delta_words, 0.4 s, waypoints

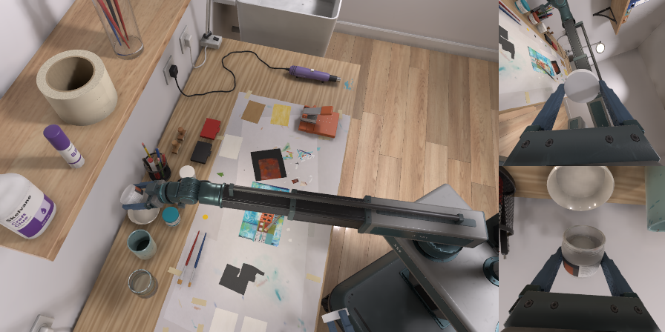R -379 1116 495, -88 46 12, -19 -9 -98, 66. L 229 1004 111, -26 0 97, 25 -97 7, 66. Camera 1252, 1 88 48, 100 -1 0

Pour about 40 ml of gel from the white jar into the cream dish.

R right 0 tipnear 1 close 10 L right 0 close 10
